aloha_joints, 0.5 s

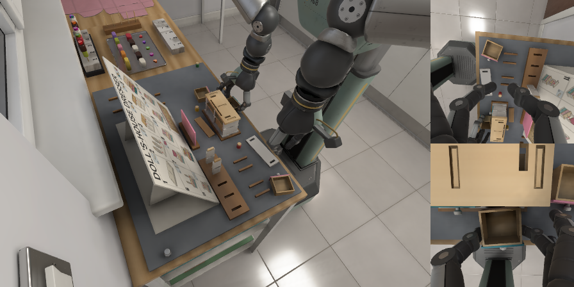R joints 102 8 -121 128 -66 -22 -68, 384 -39 842, 27 1 -96, 8 -100 1, 51, tips 0 -36 145, 23 78 145, 0 33 146, -23 78 145. L joints 130 52 -123 123 -77 19 -23, 445 277 1011, 0 0 -100, 100 2 0, 16, tips 0 17 145, 23 -103 129, 0 -16 147, -23 -103 129. Torso joints 717. Base. Camera 761 483 1471, -30 -50 -81, -89 46 5
[2.264, 0.916, -2.146, 2.150, -1.346, 0.329, -0.396, 0.13, 0.000, 0.017, 0.145, 0.023, -0.103, 0.129, 0.000, -0.016, 0.147, -0.023, -0.103, 0.129, 1.780, 0.141, -2.104, 2.233, -1.149, -0.381, -1.194, 0.41, 0.000, -0.036, 0.145, 0.023, 0.078, 0.145, 0.000, 0.033, 0.146, -0.023, 0.078, 0.145, 0.717, 0.000, 0.000, 0.000]

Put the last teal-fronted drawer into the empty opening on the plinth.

[2.264, 0.915, -2.146, 2.150, -1.345, 0.329, -0.396, 0.13, 0.000, 0.017, 0.145, 0.023, -0.104, 0.129, 0.000, -0.016, 0.147, -0.023, -0.102, 0.130, 1.781, 0.161, -2.105, 2.223, -1.139, -0.368, -1.227, 0.29, 0.000, -0.024, 0.143, 0.023, 0.078, 0.145, 0.000, 0.017, 0.143, -0.023, 0.078, 0.145, 0.717, 0.000, 0.000, 0.000]
